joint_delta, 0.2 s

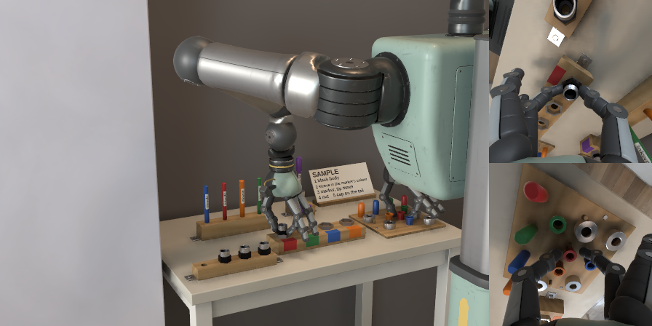R joints 99 34 -126 101 -63 5 -55, 495 -222 28, -7 -5 -100, -86 -50 8, 28, tips 0 -24 145, 23 103 129, 0 22 146, -23 103 129. L joints 99 31 -119 108 -64 1 15, 478 150 55, -2 -1 -100, 87 50 -2, 22, tips 0 21 145, 23 -78 145, 0 -18 147, -23 -78 145. Torso joints 698. Base. Camera -890 857 647, 88 -39 -27, -41 -91 -2

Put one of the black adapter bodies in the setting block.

R500499500499500501500492t500505500i500500500m500495500r500500500 L500500500500500500500501t500500500i500499499m500499500r500499499 B500500500
